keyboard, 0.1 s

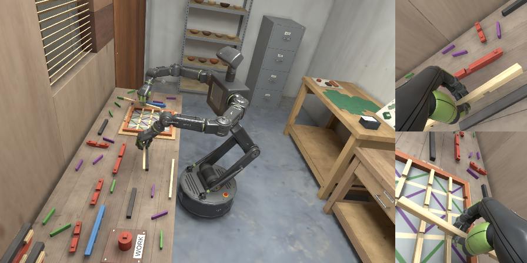R -251 878 1619, -1 100 1, -39 0 -92, 8, tips 15 34 124, 24 56 125, 6 57 125, -10 42 56, -22 42 51. L -167 875 1119, 0 100 1, 99 0 17, 8, tips 16 -35 124, 24 -58 126, 7 -58 125, -10 -43 56, -22 -42 51. Base. Camera 984, 8 54 83, 99 -14 0

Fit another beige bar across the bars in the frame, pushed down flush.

R> d12 f1 s1 q4 x8 L> x8
